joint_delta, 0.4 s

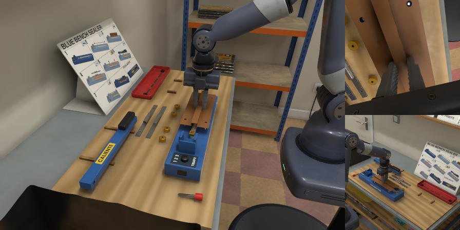R joints 0 27 94 0 60 -91, 471 -1 964, -1 0 -100, -100 -1 1, 18. Torso joints 488. Base. Camera 381 759 1408, 20 -82 -54, -97 -25 2

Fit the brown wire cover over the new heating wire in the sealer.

R502515510500475498491 B500500500
